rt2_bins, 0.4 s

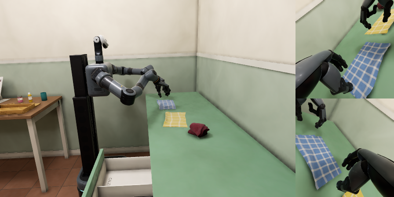R 561 -38 931, 8 3 -100, 90 43 8, 43, tips 17 17 123, 26 77 124, 6 77 124, -13 41 67. L 561 211 930, 7 -3 -100, -87 48 -8, 45, tips 17 -16 124, 26 -77 125, 6 -77 125, -13 -40 67. Base. Camera 366 -1622 1338, 4 96 -26, 100 -5 -4

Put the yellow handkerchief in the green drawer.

0 141 72 131 123 132 183 140 128 128 128 128 128 128 128 128 128 128 128 128 136 117 131 132 132 73 137 128 128 128 128 128 128 128 128 128 128 128 128 128 128 128
